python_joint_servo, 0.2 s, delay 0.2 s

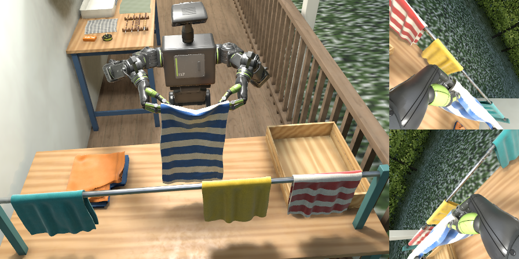R joints 108 30 -72 61 86 -58 109, 699 -112 1314, 40 89 -22, 77 -46 -45, 0, tips 15 40 126, 21 53 126, 5 50 127, -13 47 122, -27 49 109. L joints 94 20 -40 60 62 -73 105, 701 101 1309, 39 -89 -23, -77 -45 46, 0, tips 15 -40 125, 21 -52 126, 3 -49 127, -13 -47 122, -28 -49 109. Torso joints 393. Base. Camera 1754 -48 2119, -75 3 -66, 6 100 -3
right.servo_j([1.881, 0.521, -1.255, 1.065, 1.501, -1.004, 1.908])
right.gripper.move(0.000)
right.move_thumb(0.015, 0.040, 0.126)
right.move_index(0.021, 0.053, 0.126)
right.move_middle(0.005, 0.050, 0.127)
right.move_ring(-0.013, 0.047, 0.122)
right.move_little(-0.027, 0.049, 0.109)
left.servo_j([1.646, 0.354, -0.694, 1.045, 1.086, -1.268, 1.825])
left.gripper.move(0.000)
left.move_thumb(0.015, -0.040, 0.125)
left.move_index(0.021, -0.052, 0.126)
left.move_middle(0.003, -0.049, 0.127)
left.move_ring(-0.013, -0.047, 0.122)
left.move_little(-0.028, -0.049, 0.109)
torso.move(0.393)
base.move(0.000, 0.000, 0.000)

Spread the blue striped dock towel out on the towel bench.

right.servo_j([1.790, 0.482, -1.248, 0.984, 1.469, -0.885, 1.828])
right.move_thumb(0.021, 0.083, 0.102)
right.move_index(0.018, 0.030, 0.115)
right.move_middle(0.005, 0.036, 0.119)
right.move_little(-0.028, 0.049, 0.109)
left.servo_j([1.581, 0.318, -0.690, 0.947, 1.066, -1.129, 1.716])
left.move_thumb(0.020, -0.080, 0.102)
left.move_index(0.019, -0.029, 0.114)
left.move_middle(0.005, -0.035, 0.119)
left.move_ring(-0.013, -0.047, 0.121)
